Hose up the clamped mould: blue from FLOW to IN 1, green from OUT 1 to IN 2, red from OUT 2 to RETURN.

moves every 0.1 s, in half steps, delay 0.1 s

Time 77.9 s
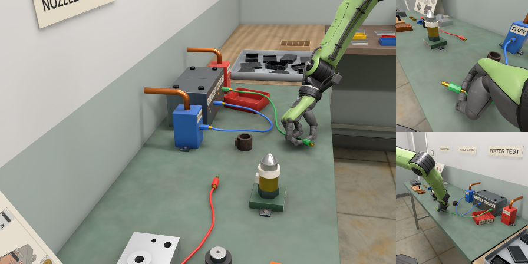C527 R567637491518589457405505470000t518535606i519555607m506545563r490542556e621536537

R494444495472478489500
R498438487472478489500
R495434485472480489500t501506497i501494497r500501500
R478428492472486492500
R459426505477494496500
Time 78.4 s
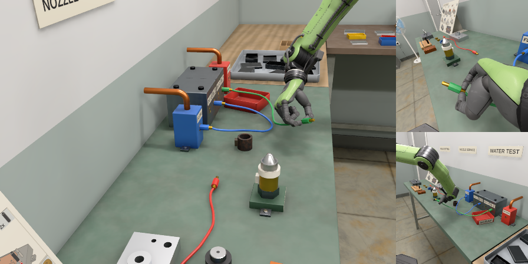C527 R565620489537572441413504450000t518535606i519555607m506545563r490543556e613530535

R438440521485510503500t501508497i501493497
R423460535495526509500t501509496i502492496
R421478540502534510500t501510495i502491495
R425490539506536508500t501511494i502490494
R431496535506536508500t501512494i501488493
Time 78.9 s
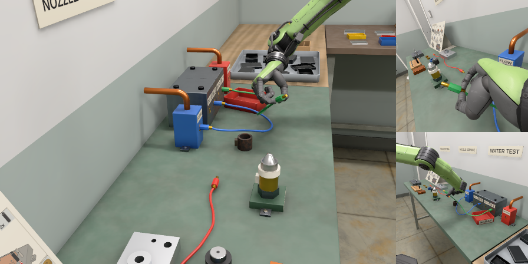C527 R546608497523569431406496465000t518536606i520555607m506545563r490543556e612531535

R435498534508536506500
R439500532509536505500t501510496i500490495
R441504529509538505500t502509496i501492495
R447506526507538504500t502511495i502490494
R452506519509536502500t502512494i502489493
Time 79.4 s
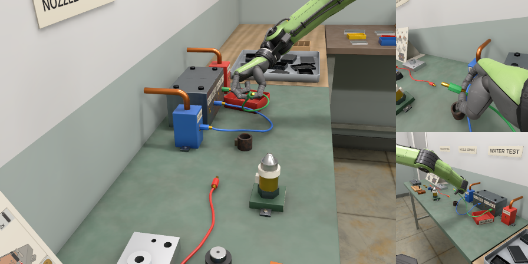C527 R530608505499574432400493494000t517536606i519555608m506545563r490543556e613533535

R456504515510536501500t502511495i502490494
R461504512510536501500t502509496i502491495
R467506511510536501500t501506498i501495498r500500499
R474506509509536502500
R479504509510536503500
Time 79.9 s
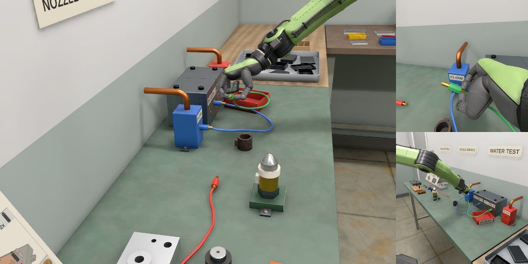C527 R517609510475579444405491530000t517536606i519555608m506545563r490543556e613534535

R484500510512536505500
R490498512510536506500
R496498515508536506500
R500500516508536506500
R503498518509536508500
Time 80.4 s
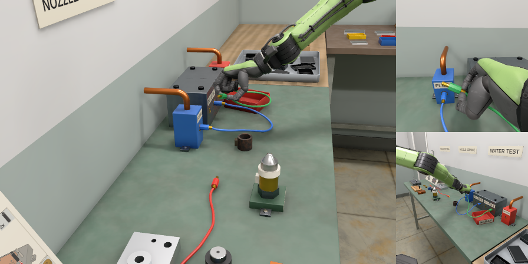C527 R513609514455581463421483559000t517535606i519555608m506545563r490543555e615537535

R506498521509536505500
R507498522507536504500
R509502521505538504500
R512504520503538503500
R513506519503538500500
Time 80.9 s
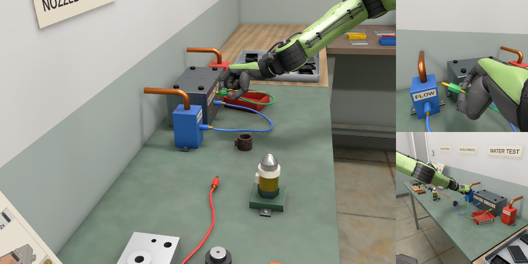C527 R515610520443581485446477581000t517535606i519555608m506545563r490543555e619548533

R511508518503536497500
R511510515500536494500
R512512513498536493500
R512514510496536492500
R508514509495536490500
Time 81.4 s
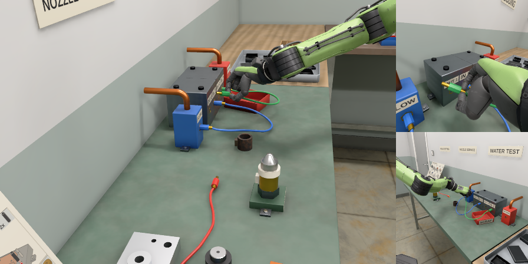C527 R518613525445583504475479594000t517535606i519555608m506545563r490543555e619564526

R505514510493536489500
R504514508492534488500
R502514510490534487500
R501512511490532487500
R499514510489532485500
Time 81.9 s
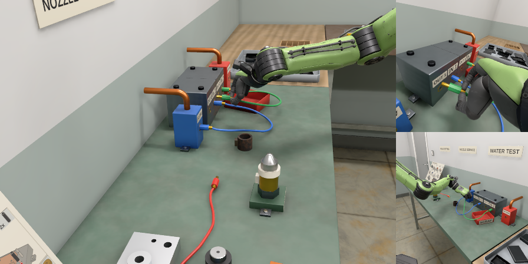C527 R519617527456589513502486599000t517535606i519555608m506545563r490543555e612575514

R498518509488532487500
R495526509486530488500
R494534510486526488500
R492542506488516492500
R493546502490508497500
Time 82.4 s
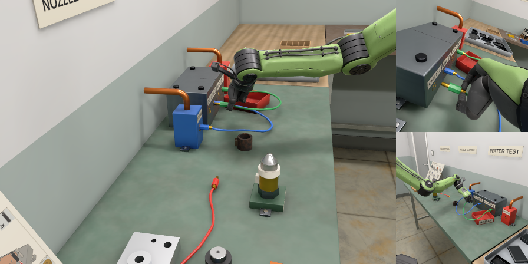C527 R519625530472595511530497595000t517535606i519555608m506545563r490543555e600577503

R496530502i501494496
hold
hold
Ri501494497
hold
hold
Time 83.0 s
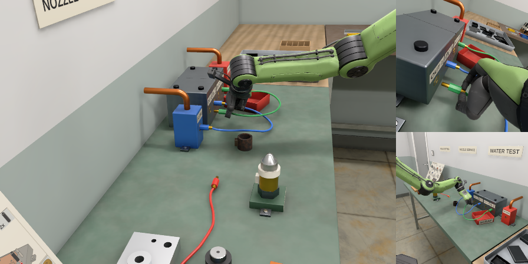C527 R518630530473596508531500595000t517535606i519555608m506545563r490543555e597578500

hold
R500498503
hold
hold
hold
R497498500498502499500
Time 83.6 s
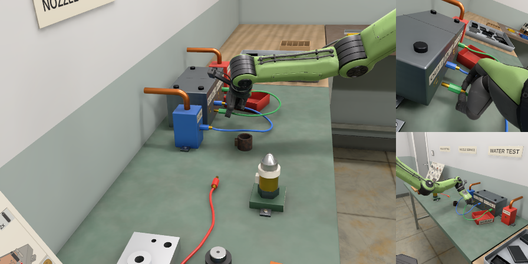C527 R518630531473596509531500595000t517535606i519555608m506545563r490543555e597578500

R492496501495504493500
R489496501494502492500
R489496501495502493500
R490498502497502497500
R490498502497500500500
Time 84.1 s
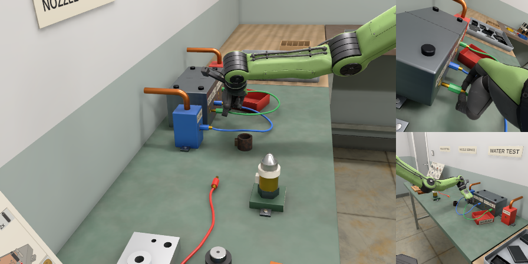C527 R516629531478597505534503594000t517535606i519555608m506545563r490543555e592575497

R490500502
R490498502497500500500
R492498501
R489498501497500500500
R486498501t502508496i502492495
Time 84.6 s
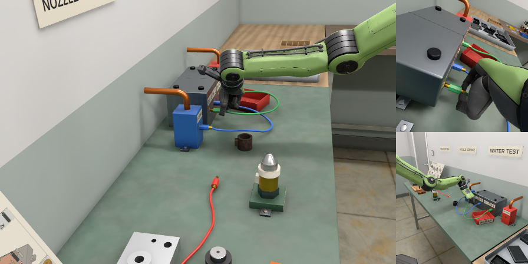C527 R514629531478598503534505594000t516536606i519555608m506545563r490543555e589574496

R486498501497500503500t502509496i502491495
R486498501t502511495i502490494
R487496500499500502500t503512494i502489493
Rt503512493i502487492
hold
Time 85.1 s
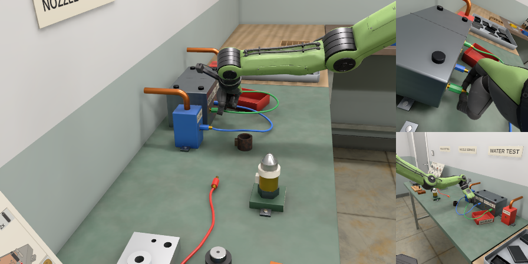C527 R512629532477597501534507594000t515537606i519555608m506545563r490543555e587572495

hold
R486498498499498502500t504514493i503485491
R480496499496498502500t504516491i503484489
R474496496495498503500i503483489
R473494498
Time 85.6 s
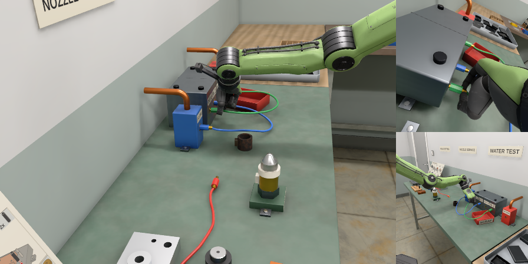C527 R511629532477597499534509593000t515537605i519556608m506545563r490543555e586571494

R476494501497498503500
R480494502
R482494503
hold
R482494506
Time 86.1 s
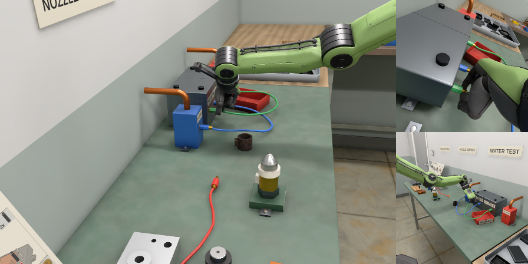C527 R510629532477597498535511593000t514538605i519556608m506545563r490543555e584570493

hold
hold
R490496502503496500500
R498500499506496500500
R503500497
R504500498
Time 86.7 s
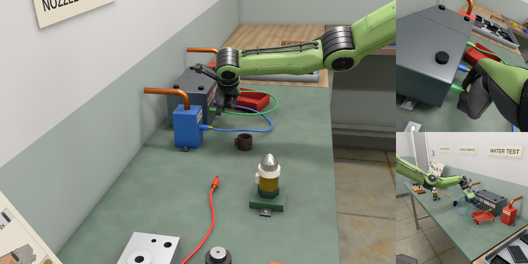C527 R511629532476597500534509594000t515538605i519556608m506545563r490543555e586571494

R504500498501498498500
hold
hold
R501500498r500500501
R498500499t502510495i502489493m500500502r500499503
Rt502500499i500501497m500499506r500497506
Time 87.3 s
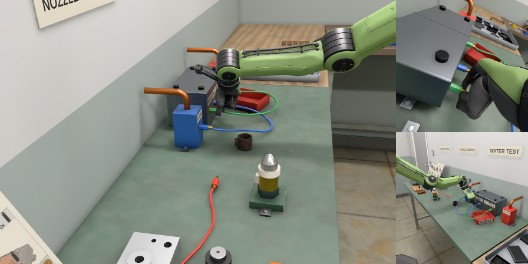C527 R511629532477597500533507594000t517538605i519555608m506545563r490543556e587572495

R500500497500500500500t501492501i499509499m500497509r500499507
Rt501490502i499511500m500499505r500498507
R501496498t500494502i499506501m500500502r500499505
R508480496503502497500t500491502i499509500m500501504
R515464495504504495500t499490500i499510500
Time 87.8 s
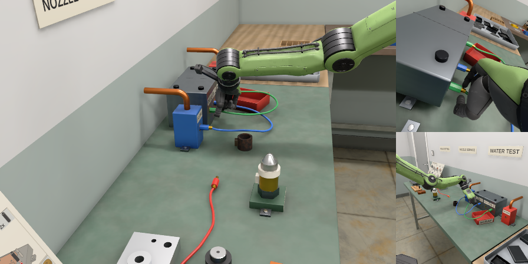C527 R511629532478597501533507594010t517529607i518565608m506543570r490540565e587572495

R522458490505510494500t499491499
R529464485505516494500i499504500
R531476482502520494500
R530488481500524494500
R526494482498524496500
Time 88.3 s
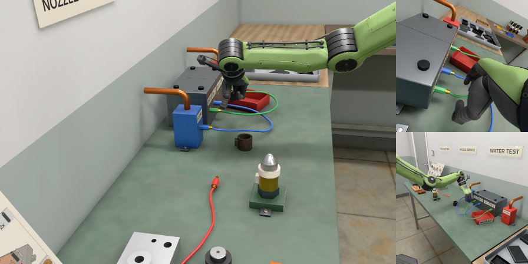C527 R518620528483598506545502589025t517519606i516574608m506543574r490540566e589573497

R520496486500520497500
R513498490501512498500
hold
hold
hold
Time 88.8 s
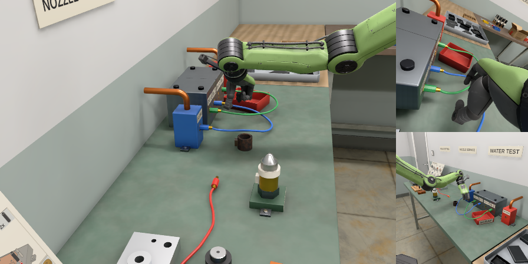C527 R522620526485599508556501583025t517519606i516574608m506543574r490540566e589573496

B500500501
B500500508
B501500522
R498498499500500500500 B501500538
R497498495 B501500551
B502500562
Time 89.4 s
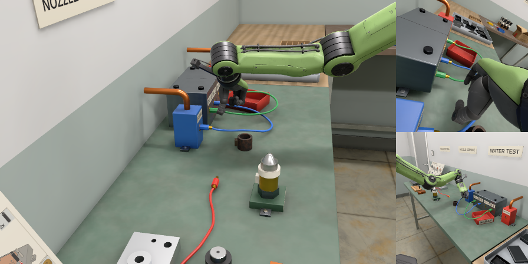C527 R516620517485599507551502586025t517519606i516574608m506543574r490540566e584573490

B502500569
R501500498 B502500572
B502500571
B502500568
B502500560
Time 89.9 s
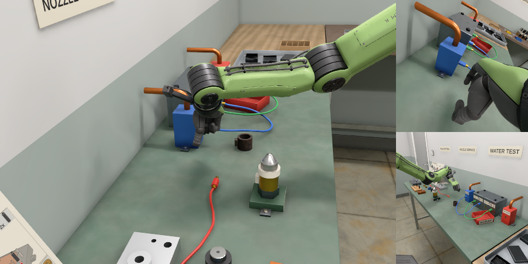C527 R495620468483599503525502597025t517519606i516574608m506543574r490540566e569573465

B502500550
B501500536
R499500502 B500500521
R499500504
hold
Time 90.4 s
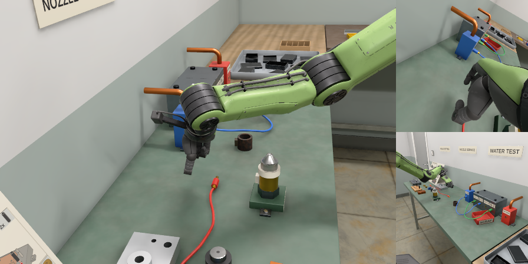C527 R490620442483599501511501599025t517519606i516574608m506543574r490540566e563573447

hold
hold
hold
hold
hold
R506506502500510500500
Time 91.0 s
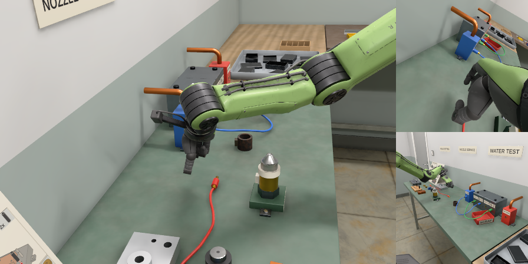C527 R490620443483599500512502599025t517519606i516574608m506543574r490540566e563573447

R512512502500520500500
R517516501502528501500
R519520503502534501500
R520520504502536501500
R523520504503538503500
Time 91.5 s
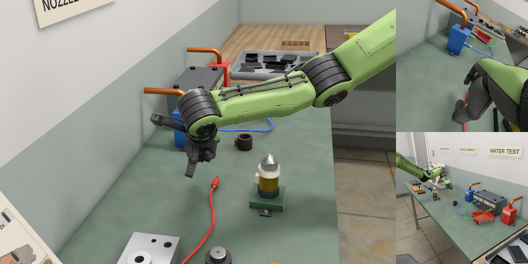C527 R493623444483598504530502595025t517519606i516574608m506543574r490540566e563573444

R524522502503538503500
R524522502506536502500
R524520502506536502500
R524520502506536502500
R524518499509536502500
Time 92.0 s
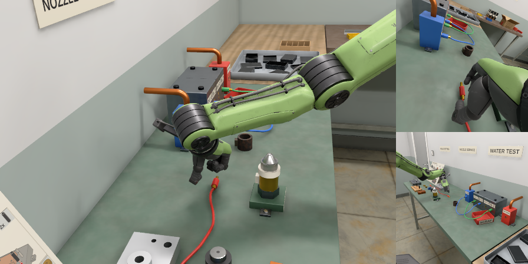C527 R499629445484598514561499579025t517519606i516574608m506543574r490540566e561571438

R524514499509532502500
R521514500507522504500
R516516500508512506500
R510512501
R504504501
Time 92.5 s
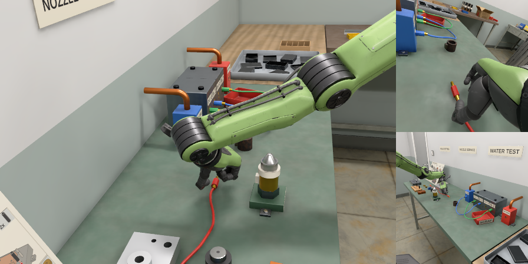C527 R505634445484596524579497562025t517519606i516574608m506543574r490540566e560570433

hold
R500500500
hold
R497506503500496503500
R495512506499494504500
R494522508498494506500
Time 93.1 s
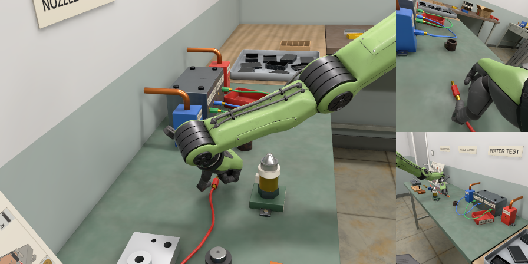C527 R505635446482595525578498563025t517519606i516574608m506543574r490540566e561571434

R495526506499494507500
R497526503
R499518502499498504500t500504500i500496500e504506498
R500510500i500495500
R503502497499498502500
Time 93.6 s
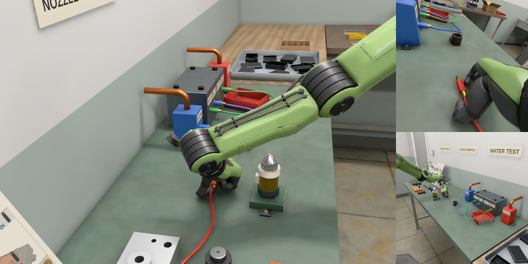C527 R503641447477595523575502566022t516521606i517572608m506543574r490540566e562574435

R504502495i500495500
R502502494t500503500i500496500
R502502494i500496500
R504502495t500503500i500496500
R504502495t500503500i500496500
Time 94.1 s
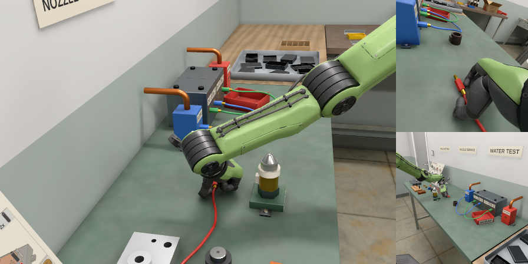C527 R504641446477595523575502566015t517525606i517566607m506543574r490540566e563574434

R504502495500500500500t500504500i500496501
R504502495t500504500i500496501
R504502495t500504500i500501500
Rt500504500i500502500
Rt500504500
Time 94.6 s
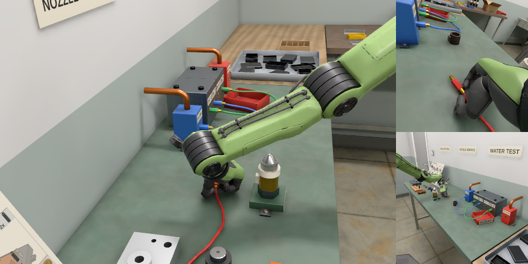C527 R505641445477595523575502566008t518530606i518563607m506543574r490540566e564575434

Rt500504500
Rt500504500
hold
hold
hold
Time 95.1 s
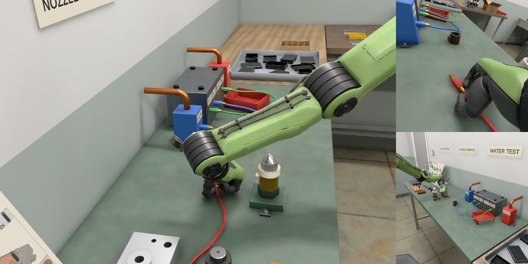C527 R505641445477595523575502566006t518533607i518564607m506543574r490540566e564575434

Rt500503500
hold
Rt500500498i500497499
Rt500505496i501493497m500500497r500501498
Rt501509494i502489495r500500497
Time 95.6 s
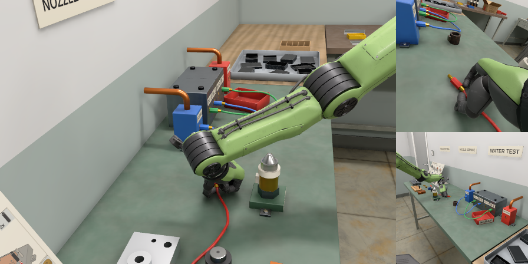C527 R505641445477595523575502566004t518534606i518564607m506543574r490540566e564575434

R500500500500500500500t501510495i502490495m500500497r500500497
Rt501508497i502492497m500500497r500500497
Rt501505499i501495499m500500497r500500497
Rt501501501i500498501m500500497
Rt500502500i499497500m500500497r500500497
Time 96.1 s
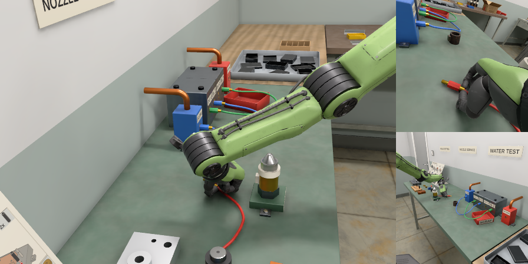C527 R505641445477595523575502566000t517538604i519559606m507543569r490540561e564575434

Rt501503499i500497499m500500497
Rt501501499i500498499m500500499r500500499
Rt501496501i500503500m500500504r500500504
Rt500491502i499506501m500500506r500499506
Rt500491502i499507501m500500506r500499506
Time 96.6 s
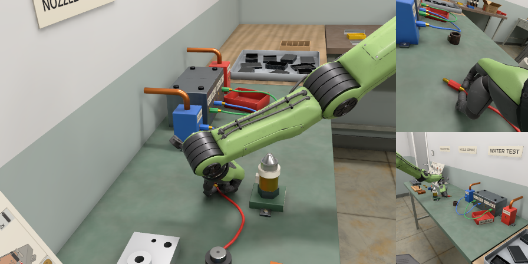C527 R505641445477595523575502566001t518535606i518560607m507543569r490540561e564575434

Rt499492502i498506501m500500504r500500504
Rt499494500i499505500
Ri499503501
hold
Rt500501500i500499500
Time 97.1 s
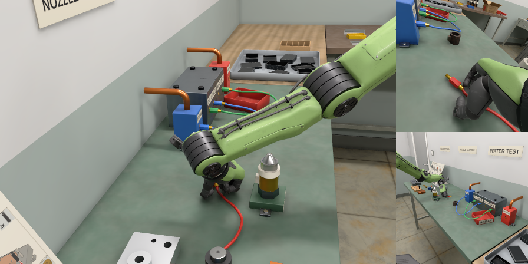C527 R505641445477595523575502566014t517526606i517567607m507543574r490540566e564575434

Rt501508498i501494498m500500498r500501498
R499502502t501512496i502490496m500500497r500500497
R497502503t501513495i502489495m500500497
Rt500508497i501493497m500500497r500500497
Rt501506499i501494499m500500497r500500497
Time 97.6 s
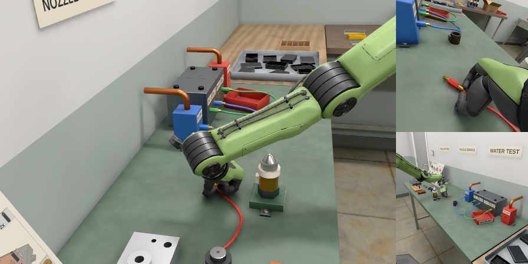C527 R504641445477595523575502566000t518536603i519558604m507543571r490540563e563575434

Rt500503500i500497501m500500497
Rt500500501i500500502m500500497r500500497
Rt500501500i500499501m500500497
Rt500503499i500498500m500500497r500501497
Ri500497499m500500497
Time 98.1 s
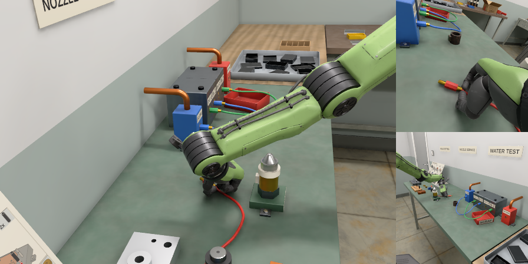C527 R504641445477595523575502566000t518537605i519557606m507543566r490540559e563574434

Rm500501498r500501498
Ri500497500
Rt500503499m500501499r500501499
R500498500t500504499m500501499
R497484500501500498500i500497499r499501499
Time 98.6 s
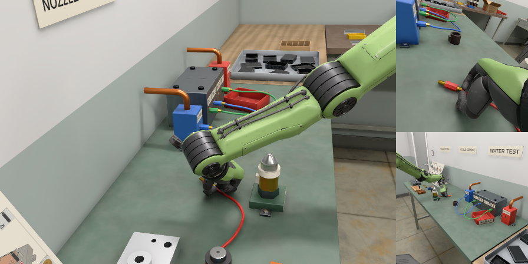C527 R504641445477595523575502566000t518538605i519556606m507544563r490542556e563574434

R494464500501502496500t500505498i501496499
R486450504498508496500
R479446509497514497500
R484452515497520497500t500505498
R492460519500526497500i500496498
